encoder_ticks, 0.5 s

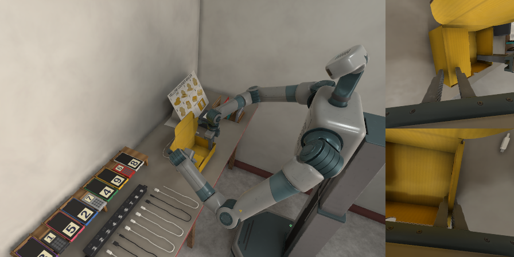R joints 60 27 -80 94 62 -88 69, 585 -117 25, 0 -2 -100, -6 -100 2, 9. L joints 32 19 -21 90 65 -98 29, 609 109 78, -4 -61 -79, -4 -79 61, 32. Torso joints 845. Base. Camera 253 928 1096, 31 -70 -64, -91 -42 2
2727,2356,1138,3122,2756,1043,2835,9,2407,2265,1814,3077,2784,933,2372,32,845,0,0,2048

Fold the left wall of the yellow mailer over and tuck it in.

2731,2349,1132,3116,2756,1032,2833,0,2458,2261,1688,3109,2658,889,2473,32,844,0,0,2048
